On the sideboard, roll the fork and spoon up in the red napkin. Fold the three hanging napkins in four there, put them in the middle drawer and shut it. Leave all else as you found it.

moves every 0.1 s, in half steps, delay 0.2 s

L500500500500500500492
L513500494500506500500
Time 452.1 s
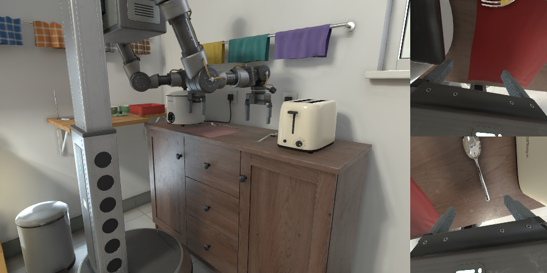C513 R560547530500600500563500422110e498498484 L487547603500600500563500422110e415500574

R502500501500500500494 L536500485500516500483
R506500502 L552498479500524500500
R508502503500500500493 L556498480500526500492
R509502504500498500500 L550500485500524500500
R511502505500498500492 L542500492500524500494
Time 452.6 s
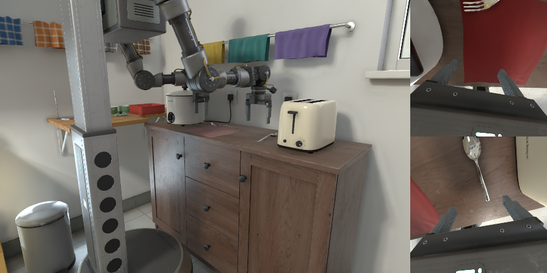C513 R561547530500600500563500422098e498498484 L495547600500600500553500415087e420498575

R513502506 L536498500500528500500
R514502507500498500491 L533498505498532499495
R516502508 L532500507498532499500
R519502508500498500490 L531500508501532498494
R517504507 L529500510501534498500
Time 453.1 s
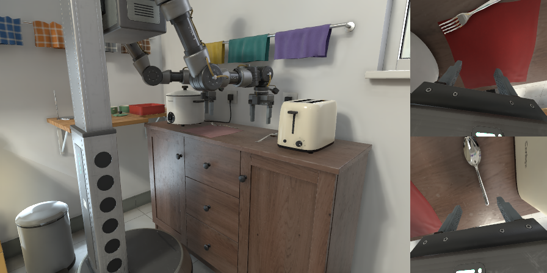C513 R564548532500600500565500424080e501496486 L506547599500600499529500404074e431493577

R519504508500498500491 L529500510500534500494
R518502509 L529500510500534500500
R516502508500498500492 L528500512500534500495
R517502507501498498500 L527500510500534500500
R517504507501498498493 L526500512500534500494
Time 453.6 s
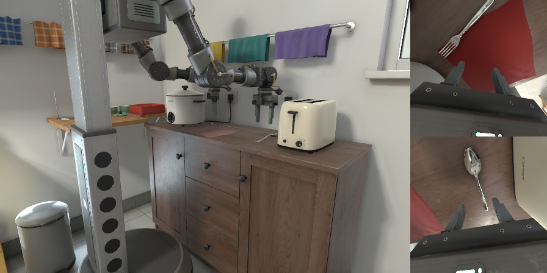C513 R569549534499600500566500425055e505494489 L514547601500600500497500400057e439487581

R514504507500498500500 L526502512498532499500
R514502507500498500496 L526500515498532499495
R513502506 L525500517501534498500
R509500504 L525502517501534498494
R508500503 L525502517500534500500
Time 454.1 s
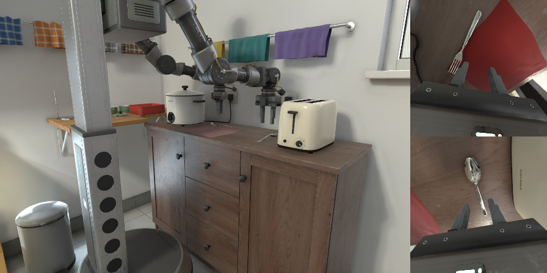C513 R574550536500600500567500426042e510490492 L522547605500600500463500407046e449477588

L523500515500534500500
R502500501 L517500514500524500500
L507500507500510500500
R500500500
hold
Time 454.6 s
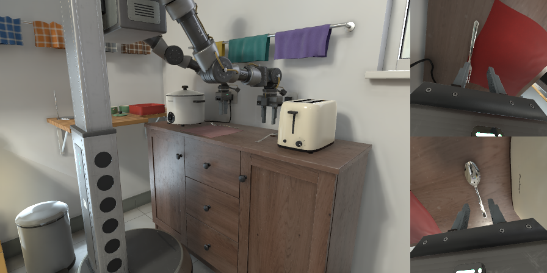C513 R575550536500600500567500426042e511490492 L527548609500600500443500418040e457466592

hold
R500498500
Re500510500 L500498500e492520502
Re500522500 Le487538501
Re499532497 L498500499e487546501
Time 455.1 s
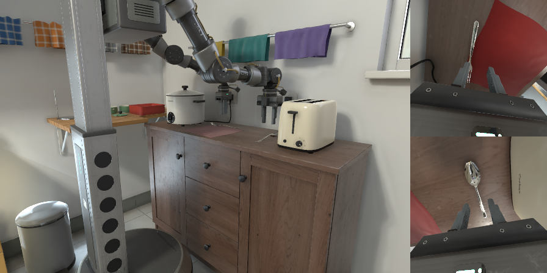C513 R575550536500600500567500426042e511490492 L527548609500600500443500418040e457465592

Re501534498 Le490544501
Re503534499 Le491544499
Re502530501 L500500500e495540497
R500500500e503524499 Le497532498
Re502516501 L500500500
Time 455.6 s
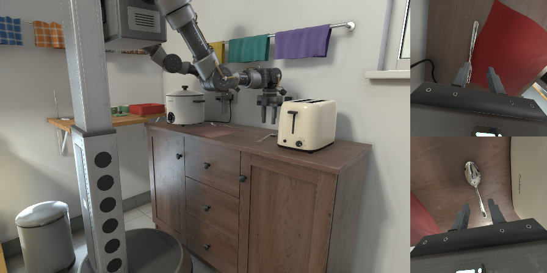C513 R575550536500600500567500426042e511497492 L526548609500600500443500418040e454476592

hold
hold
hold
hold
R500502500500498500492 L506502509500500500494
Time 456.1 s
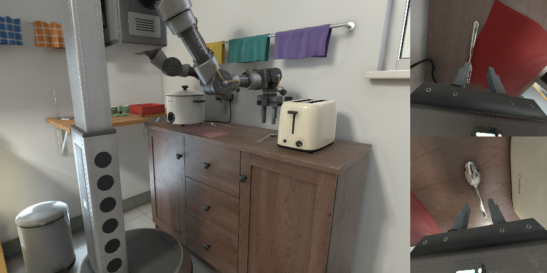C513 R575550536500600500567500426042e511501492 L527548609500600500443500418040e454481591

R501502503500496500486 L513502516500502500488
L517500521
R502500504 L516500520
L508498513
hold
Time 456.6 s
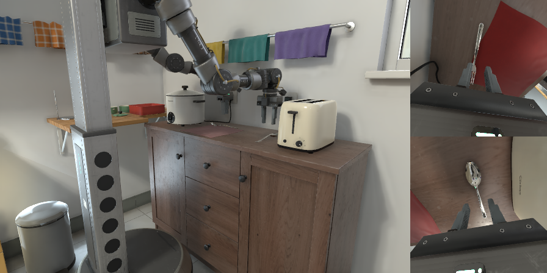C513 R575550537500600500568500427042e511501492 L529548612500600500442500419028e457476594

hold
hold
hold
hold
R500504500e500506500 L500506500e497510501
R500518500e502518501 L500518500e497522501
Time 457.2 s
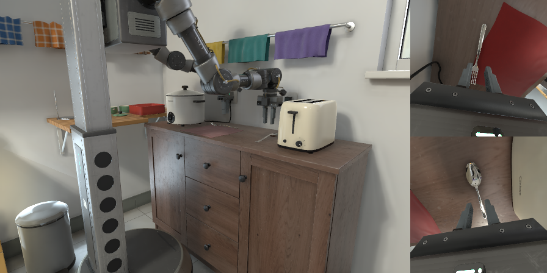C513 R575550537500600500568500427028e511501493 L530548613500600500442500419028e459473595

R500534500e500534500 L500534500e497536501
R500546500e500542500 L502546501e500542500
R500552500e500544500 L502552501e502540501
R500552500e500544500 L500552500e502540501
R500544500e498544499 L498544499e499544502
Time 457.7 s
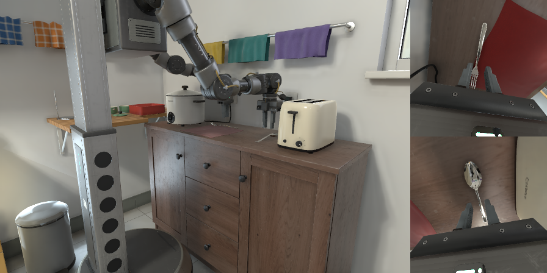C513 R575557537500600500568500427028e512507493 L530555613500600500442500419028e459479594

R500530500e501544498 L501530498e494550501
R500512500 L500512500e494532501
Le497508501
hold
hold
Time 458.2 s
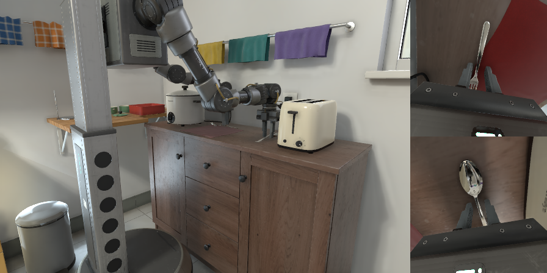C513 R575566537500600500568500427028e512517493 L530565613500600500442500419028e459490595

hold
L500502500
R498502499 L500506500
R498504499 L500510500
R500504500 L500510500
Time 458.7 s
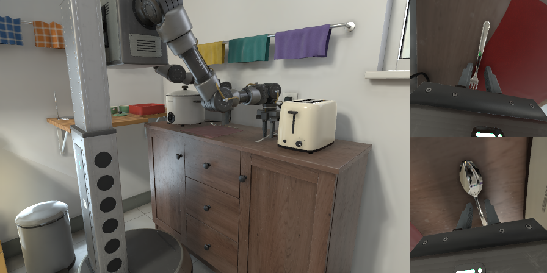C513 R575566537500600500568500427028e512517493 L530565613500600500442500419028e459490595

R500504500 L500512500
R500504500
L500504500501498498500
hold
L500500500500500500500
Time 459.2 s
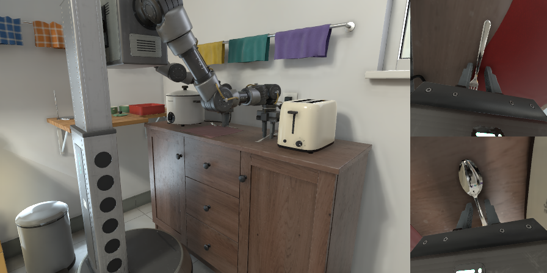C513 R575567537500600500568500427028e511517493 L530567613500600500442500419028e460488594

L500500500
hold
R500500500500498500472 L500500500500500500472
hold
hold
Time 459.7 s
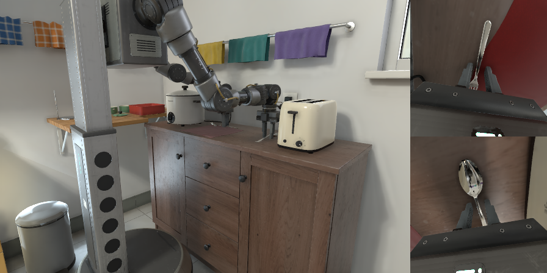C513 R575568537500600500568500427028e511517493 L530568613500600500442500418028e460488594

hold
hold
hold
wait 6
Re509492508
hold
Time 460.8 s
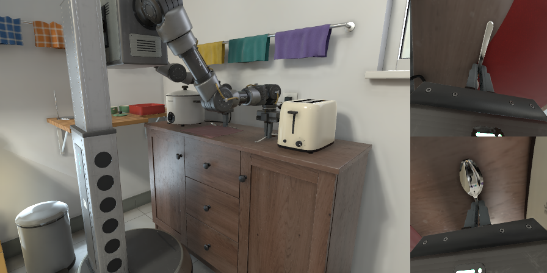C513 R575568537500600500569500428006e511517493 L530567613500600500442500418007e460488594

Re511488512
hold
Re511484517
Re515480522
R500498500e513482520 L500498500
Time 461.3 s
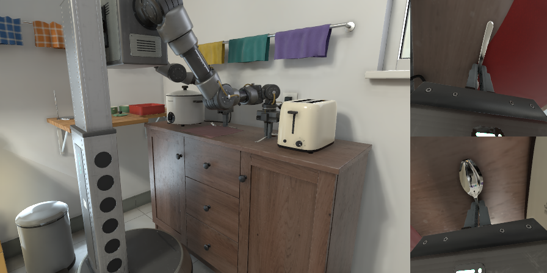C513 R575568537500600500569500428006e513515495 L530567613500600500442500418007e460488594

R497486501 L498488499
R496470502499498502500 L498474496
R496466499 L497474493500502500500
R494468501500496500500 L496478492
R491478503500484500500 L492488487499506502500
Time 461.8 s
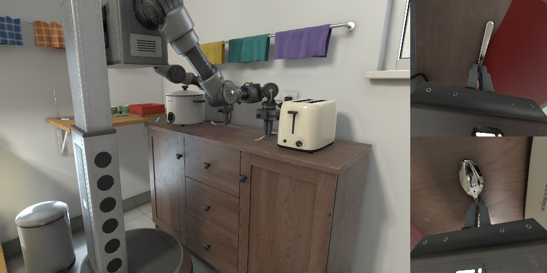C513 R575565537500600500569500428006e517512497 L530565613500600500442500418007e458490594

R489484505500474500500 L489496481499510502500
R488488507500470500500 L485498471500512500500
R487490508500468500500 L481498463500514500500
R485490509500466500500 L480498458500514500500
R483490511502468501500 L480498458500512500500
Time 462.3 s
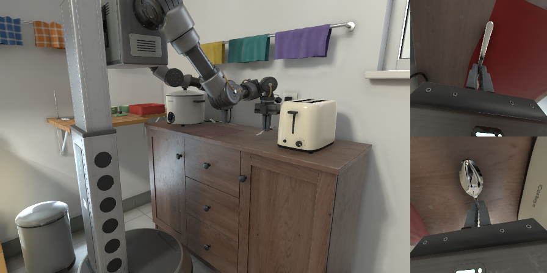C513 R573559538500600500580500440006e518513493 L528562608500600500437500422007e455496592

R481490514502468501500 L481500463500512500500
R479492517500468500500 L485500471499512502500
R478494519500468500500 L488506478499510502500
R475494520500468500500 L490512482
R474494521500468500500 L494516487500502500500
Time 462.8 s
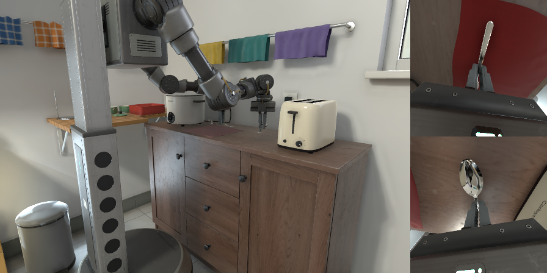C513 R567556542500600500596500470006e516515492 L523561598500600500427500431007e450505584

R471494522500466500500 L496518492
R469496525502468501500 L497516498500502500500
R468496527502468501500 L498512499
R468496527500468500500 L500508500
R468498527500470500500 L500506500
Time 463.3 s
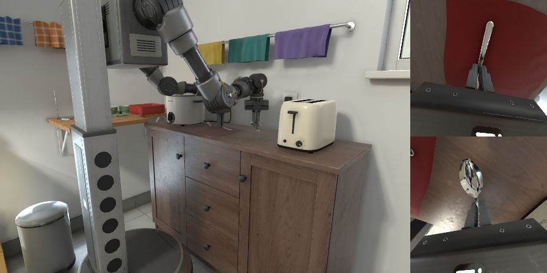C513 R561555547500600500600500498006e513516493 L521566595500600500426500433007e449506583

R478500519500480500500
L500500500
hold
hold
L500500500500500500519
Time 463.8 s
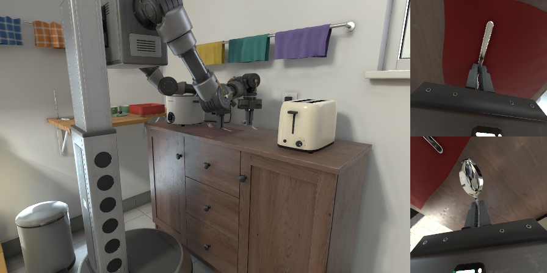C513 R555555553500600500598500519006e510517496 L521567595500600500426500433007e449506584

hold
hold
hold
hold
hold
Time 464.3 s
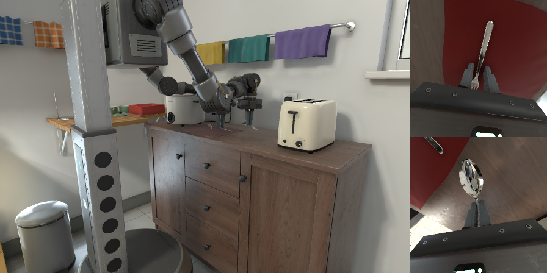C513 R555555552500600500598500519006e509517496 L522567595500600500426500433026e449506584

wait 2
L500482500500494500503
L499466502500490500500
L500472500e507494497
Le513484513
L500500500500500500500e515478522
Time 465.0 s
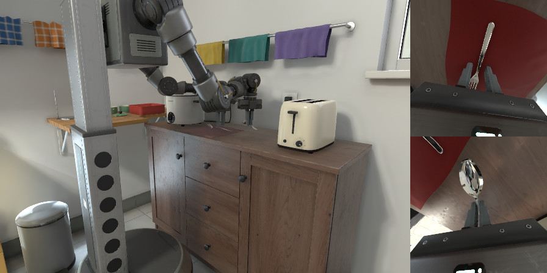C513 R555555552500600500598500518006e510517496 L522562596500600500429500430029e449506583

Le515476524
L500498500e515476524
L499488502500496500500e513482513
L501480503500490500503
L501482506500478500500
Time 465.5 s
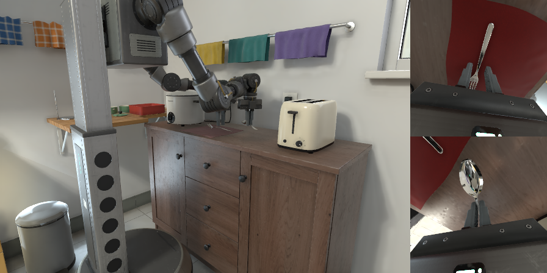C513 R555555553500600500598500518006e509517496 L521562596500600500430500429029e453501588

L502490508499470502500
L503496514499466502500
L506496521500464500500
L505496525501462498500
L504496527501464498500
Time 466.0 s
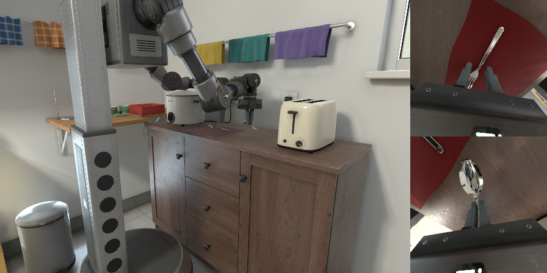C513 R555555552500600500598500518006e510517496 L522559598500600500448500414032e454500587

L503498528500464500500
L503498531500464500500
L502498533500464500500
L502498533500464500503
L501498532500464500500
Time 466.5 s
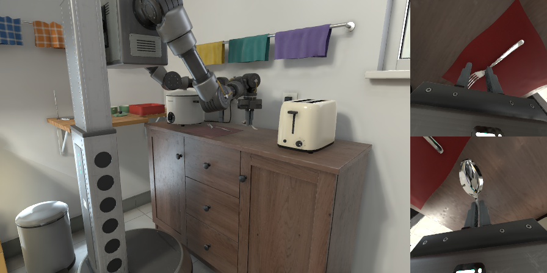C513 R555555552500600500598500518006e510517496 L523558606500600500480500402032e453500590

L497500529501464498500
L494500527501464498500
L494500527500464500500
L494500527500464500500
L493500529500466500500
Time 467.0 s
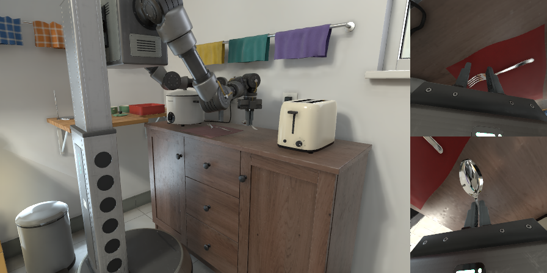C513 R555555552500600500598500518006e510517496 L523558614500600500514500401035e452500593

L490500529500466500500
L489498531500466500500
L486500532500466500500
L485500531500466500500
L485500531500466500500
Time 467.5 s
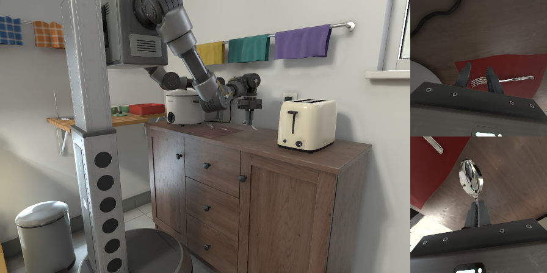C513 R555555552500600500598500518006e510517496 L521558622500600499545499411035e450500595

L483500532502464501500
L482500534502464501500
L481500533500468500500
L487500520500480500500
L496500507500492500500
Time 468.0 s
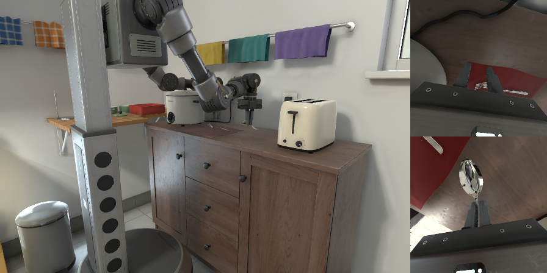C513 R555555552500600500598500518006e510517496 L516558632500600500573500432035e447502599

hold
hold
R476500530500488500500
R452500562500478500500
R442498574500476500500
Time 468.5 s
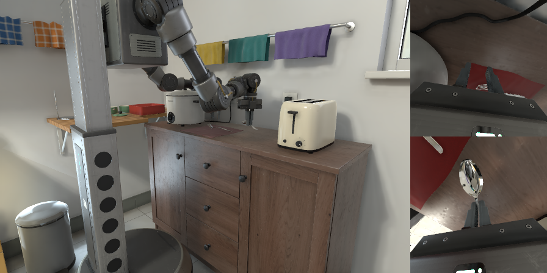C513 R554555553500600500598500519006e510517496 L515558632500600499576500435035e447502599

R445500569500476500500
R451500563501476498500
R453500560503474499500
R456502555502476501500
R459502552500476500500
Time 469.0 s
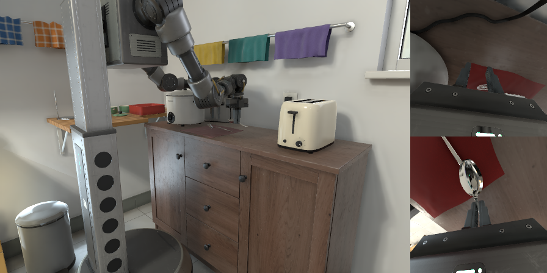C513 R540555571500600499591500541006e503515506 L515558633500600499576500435035e447502599

R462502547500476500500
R467502543502476501500
R471504536502484501500
R482504524501492498500
R491502511
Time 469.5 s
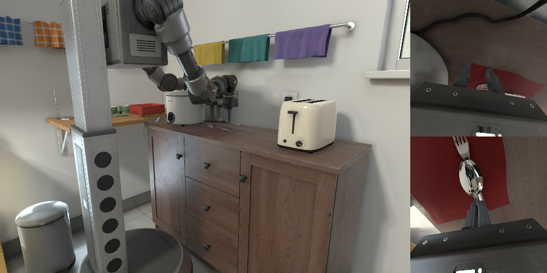C513 R530556584500600500580500560006e497511516 L515558633500600499576500435035e447502599

R499500502500500500500
hold
hold
hold
R502498497 L502500497 B500500502
R506500492500502500500 L507500493501502498500 B500500507
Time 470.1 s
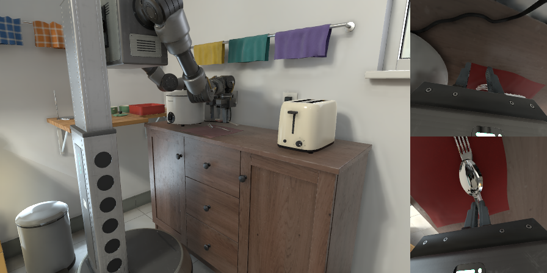C513 R528557587500600500579500562006e495510518 L515558633500600499576500435035e447502599

R507500490 L510498492 B500500512
R505500489500502500500 L511498491500502500500 B500500515
R509498487500504500500 L515500488500504500500 B500500518
R512500482500506500500 L521500483500506500500 B500500520
R517500478500506500500 L528498480500506500500 B500500520
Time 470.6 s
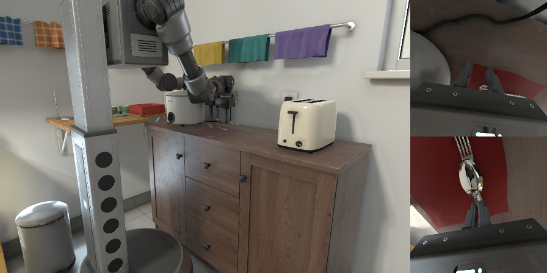C513 R527556588500600500578500563006e495511519 L513558634500600500577500436035e445501599

R520500473500506500500 L530498477500506500500 B500500519
R522498471500506500500 L530500477500506500500 B500500517
R519500474500506500500e514504486 L530500477500506500500 B500500515
R517500478500506500500 L528500480500506500500 B500500511
R515500481500506500500 L523498484500506500500 B500500507
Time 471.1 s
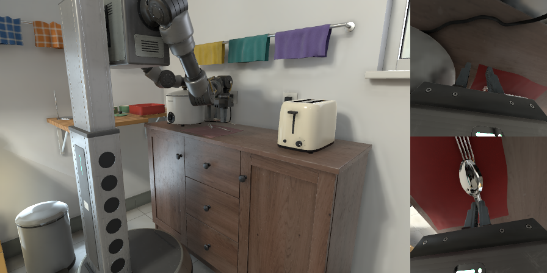C513 R525556590500600500576500565006e497514520 L511558636500600500578500437035e443496601

R515500481 L520500484500504500500
R513498484499504502500 L519498486500504500500
R508498488 L515498488
R504500493500502500500
L501500498
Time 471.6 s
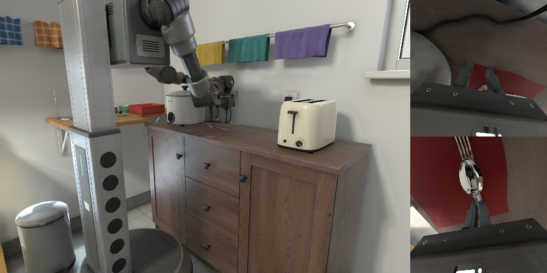C513 R527556588500600500578500563006e499515519 L514558634500600500576500435035e446490601

hold
R500498500 L501500498
L500500500
hold
hold
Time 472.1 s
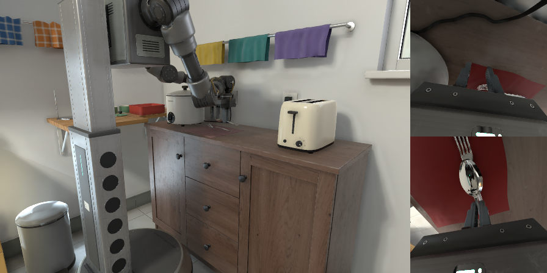C513 R528556587500600500579500562006e499515518 L515558633500600500576500435035e447489600

R487502516500498500500
R477506528500494500500
R474506533500494500500
R478508529500494500500
R483510522500494500500
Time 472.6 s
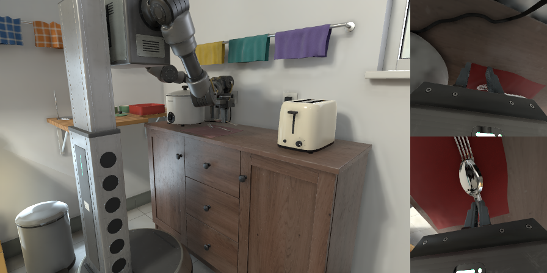C513 R526557590500600500577500563006e498514521 L515558633500600500576500435035e447490600

R487510516501494498500
R490512512
R492514509
R494516506
R496514502
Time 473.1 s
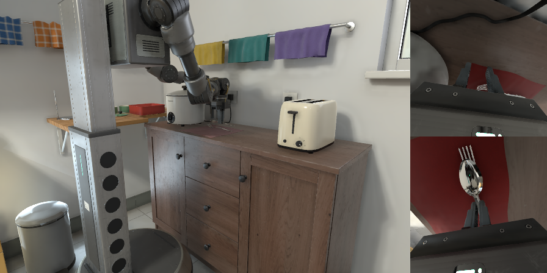C513 R522560595500600500574500567006e494512525 L515558633500600500576500435035e447490600

R499508502
hold
R500500500
hold
hold
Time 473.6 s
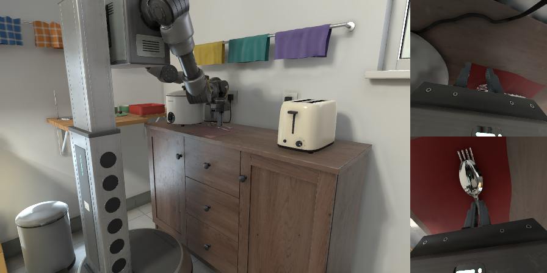C513 R521563596500600500574500567006e493512526 L515558633500600500576500435035e447490600

R498504499
R498508499
R500510500501500503500
R500510500
hold
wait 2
